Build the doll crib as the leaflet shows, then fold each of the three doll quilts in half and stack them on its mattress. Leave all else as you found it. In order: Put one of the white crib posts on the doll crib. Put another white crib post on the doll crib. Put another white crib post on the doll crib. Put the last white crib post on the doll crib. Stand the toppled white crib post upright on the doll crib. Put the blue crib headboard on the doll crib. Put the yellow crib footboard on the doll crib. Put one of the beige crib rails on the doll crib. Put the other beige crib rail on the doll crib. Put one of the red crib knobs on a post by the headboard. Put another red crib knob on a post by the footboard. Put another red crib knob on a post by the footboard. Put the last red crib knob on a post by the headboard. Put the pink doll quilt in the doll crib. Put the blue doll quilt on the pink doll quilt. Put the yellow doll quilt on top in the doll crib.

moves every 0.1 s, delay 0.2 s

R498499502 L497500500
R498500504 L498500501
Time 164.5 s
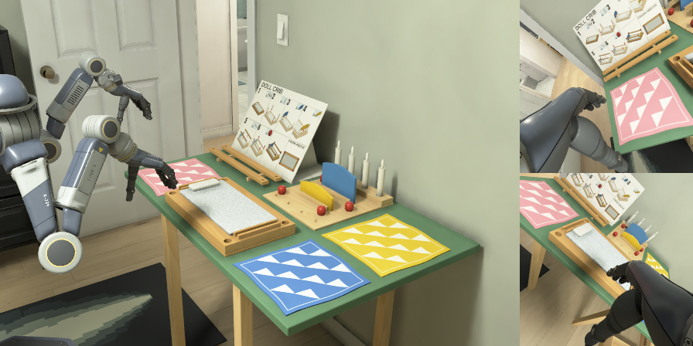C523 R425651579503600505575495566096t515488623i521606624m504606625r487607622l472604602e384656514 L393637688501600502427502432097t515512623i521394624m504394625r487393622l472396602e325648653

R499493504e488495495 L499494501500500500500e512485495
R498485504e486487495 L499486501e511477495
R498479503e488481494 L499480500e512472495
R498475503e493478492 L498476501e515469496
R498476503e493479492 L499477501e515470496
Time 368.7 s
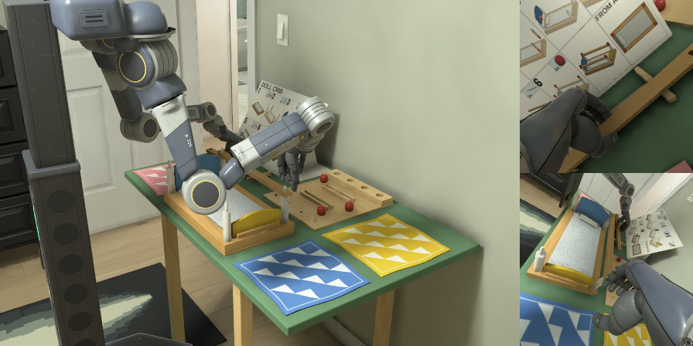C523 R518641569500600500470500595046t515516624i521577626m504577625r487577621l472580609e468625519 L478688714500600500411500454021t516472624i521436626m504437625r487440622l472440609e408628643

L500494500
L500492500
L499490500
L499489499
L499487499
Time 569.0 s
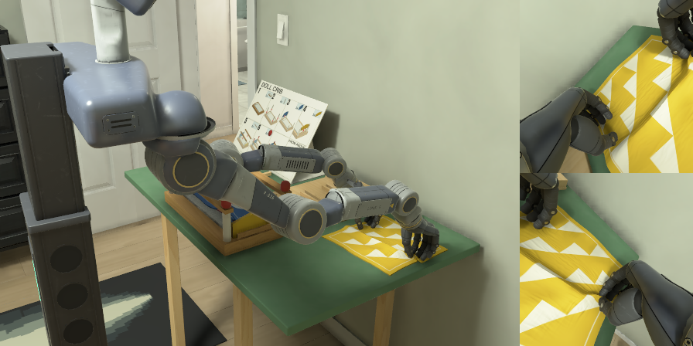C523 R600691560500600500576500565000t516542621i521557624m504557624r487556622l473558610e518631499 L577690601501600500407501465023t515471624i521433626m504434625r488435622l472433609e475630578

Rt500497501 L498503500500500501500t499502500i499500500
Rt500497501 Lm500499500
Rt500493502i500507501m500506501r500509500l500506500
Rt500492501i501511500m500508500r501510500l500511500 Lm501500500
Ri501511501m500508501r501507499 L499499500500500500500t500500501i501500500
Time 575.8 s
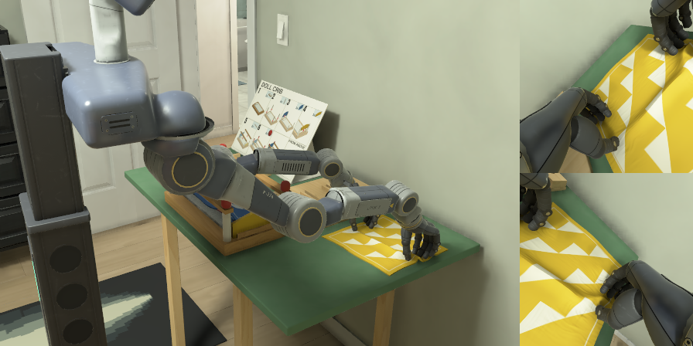C523 R600690561500600500576500565021t515529624i521565626m504564625r488565622l472567610e518630499 L574691600501600500406501465036t515479624i521429625m504427625r488427622l472426609e472634577

hold
Lt500496500i500501500r500505500l500505500
Rt500500501i500498500m500501501r500498500l500497500 Lt501491499i500504500m500502500
Rt500505500i500494500m500496500r500495500l500494500 Lt501483497i499508499m500504499
Rt500506500m500495500l500494500 Lt502477494i499511497m500507498r500502500l500502500
Rt500507500i500494500m500494500r500495500l500494500 Lt502481494i500510497m500508498r500503500l500503500
R498505498t500503499i499494500m500494500r500495500l500494500 Lt501489497i500507498m500508499r500504500l500504500
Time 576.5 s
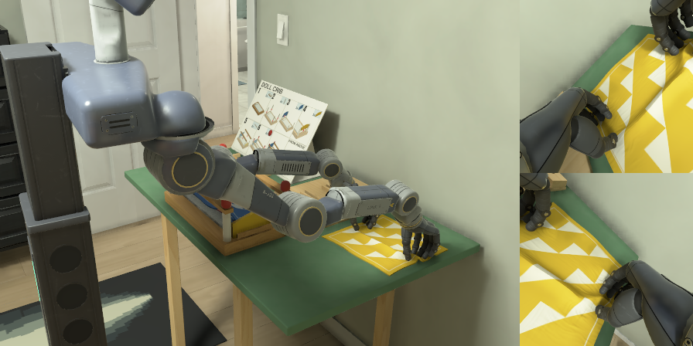C523 R600690561500600500576500565018t515529625i522561626m504564626r488562622l472563610e518630499 L574691600502600500406502465022t516468622i521434625m504428625r488432622l472431609e472634577

R498504498i499494500m500494500r500495500l500494500 Lt498515506i501493503m500497502r500501500l500501500
R500500500i500493500m500494500r500495500l500493499 L500500500500500500500t498513506i500496503r500505500l500505500
Ri500492499m500494500r500495500l500493499 L499500500t499508504i500499502r500505500l500505500
Ri500492498m500493499r500495500 Lt499500502i500502501m500497501r500506500l500505500
Rm500493499r500495500 Lt499498501i500504500r500506500l500506500
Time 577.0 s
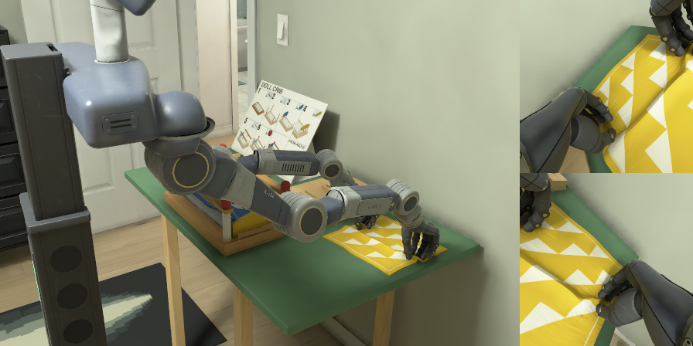C523 R601690561499600500576501565007t515532624i521553626m504555626r487554622l472553609e518630499 L575691600502600500406502465016t516465623i521438625m504431625r488437622l472436609e472634577

Rt500501500i500499500m500496499r500495500 Lt499497500i500505500r500506500l500505500
Rt501510498i499496499m500498499 Lt500495500i500505500r500506500l501506500
Rt502519494i499491496m500496497 Li500505500r500506500l501506500
Rt503525491i498487494m501494496 Lt500495500i500505500r500506500l500506500
Rm501494497 Lt500493500i500505500r500505499l500505500
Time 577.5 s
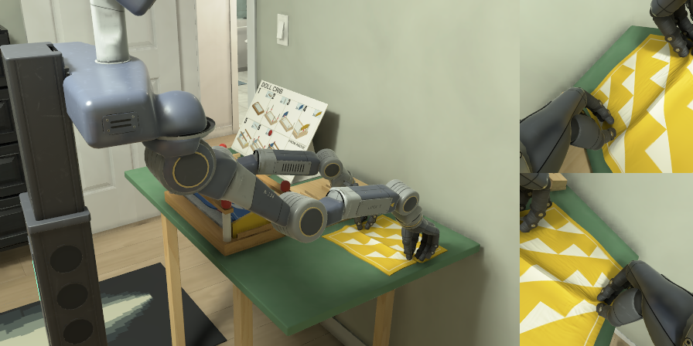C523 R600690561499600500576501565001t515534624i521548625m504550625r487547622l472549609e518630499 L575690600502600500406502465012t515463625i521444625m504429626r488447622l472445609e472634577

R499499500 Lt500495500i500505500
Rt502524491i494489495m500493497 L499501500t500511498i500488500m500505500r500480502l500487500
L500498501t500522497i500479500m500497500r500476501l500473500
L500494501t500533495i500473500m500489500r499471500l499474500
Rt503524491m501492497 L500490501501500499500t500524497i500480499r500483498l501481499
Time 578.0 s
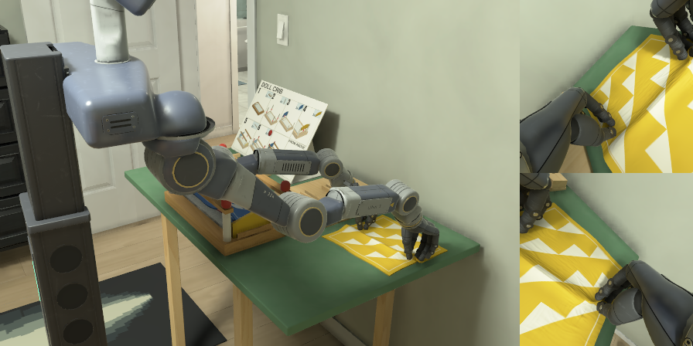C523 R600690561499600500576501565000t515535624i524547625m504550626r487547622l472549609e518630499 L575690600501600500406501465013t516465625i521444626m504431626r487441623l472443610e472634577

Ri496488494m501492496 L500492500t499508500r500490499l501490499
L500496500t499498502
Li500499500
Ri498485494 L500499501t500497501l500499500
hold
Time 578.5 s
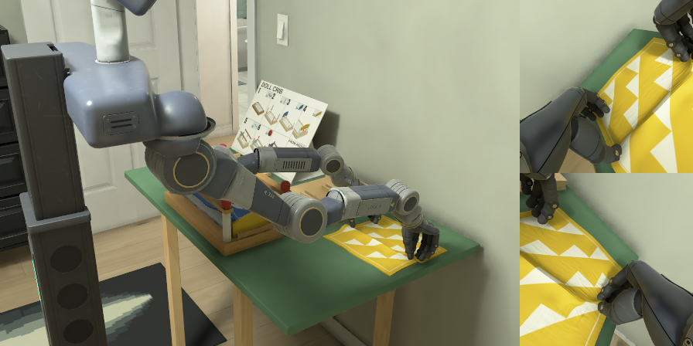C523 R601690561500600500576500565000t513536624i521549625m503550626r487547622l472549609e518630499 L575687600502600501406502465056t515490624i521419625m504419626r487418622l472417609e472634577

hold
Rt504524491 L499500500
hold
L500499500
hold
hold
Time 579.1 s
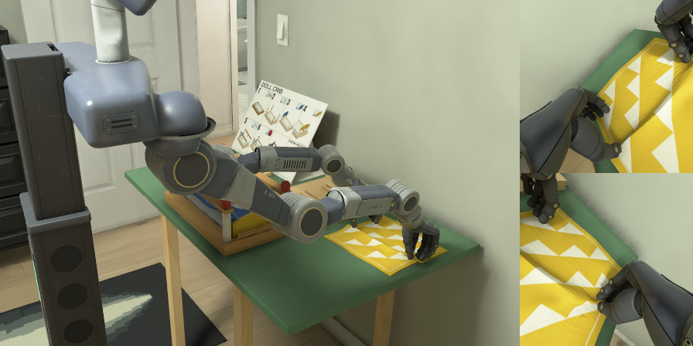C523 R601690561500600500576500565000t514536624i523549625m503550626r487547622l472549609e518630499 L576687601502600501406502465054t515488625i521419625m504419626r487418622l472416609e473633577

L499499501
hold
hold
L499501499
L499504499t501500499
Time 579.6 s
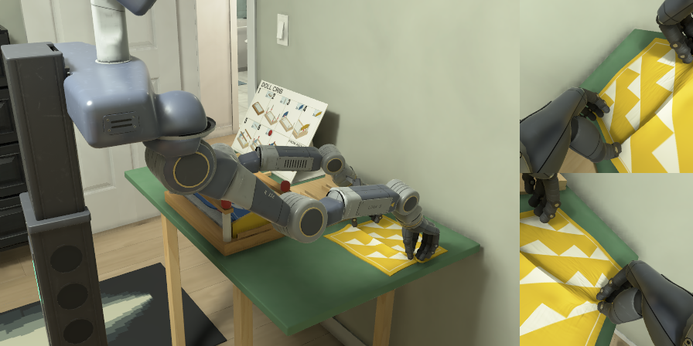C523 R601690561500600500576500565000t514536624i523549625m503550626r487547622l472549609e518630499 L576687601502600501406502465054t515488625i521419625m504419626r487418622l472416609e473632577

L498505500
hold
Lt499498500
L499499500
hold
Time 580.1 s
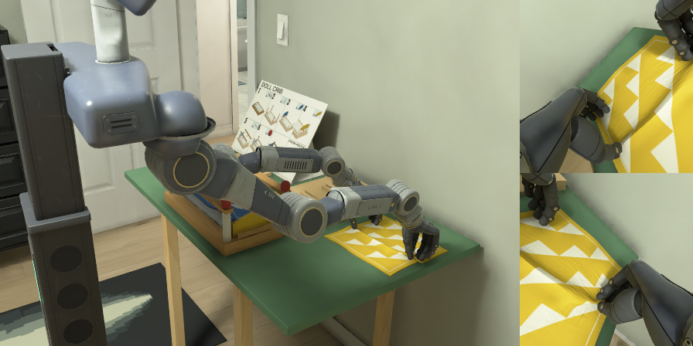C523 R601690561499600500576500565000t514536624i523549625m503550626r487547622l472549609e518630499 L576689601502600501406502465055t516488624i521419625m504419626r487418622l472416609e473632577

L499499499
L499501499
L499501500
L499501500
hold
L498501500
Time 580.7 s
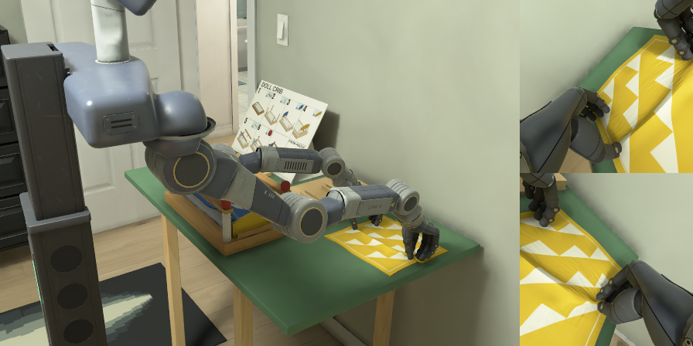C523 R601690561499600500576500565000t514536624i523549625m503550626r487547622l472549609e518630499 L576690601502600501406502465054t516488624i521419625m504419626r487418622l472416609e473632577

L498501500
L499501500
L499501500
Lt499500501
L498502500
